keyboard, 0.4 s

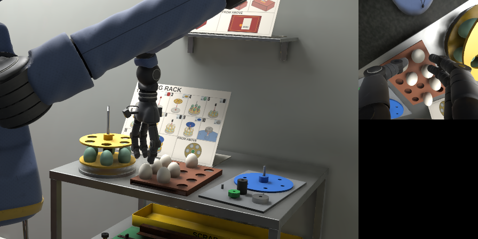R -89 458 1692, 0 100 0, -48 0 88, 49, tips 0 -36 177, 15 35 178, -15 35 178. Base. Camera 1358, 1 20 98, 100 -4 0

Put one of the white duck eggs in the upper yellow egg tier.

> d1 f4 s1 x1
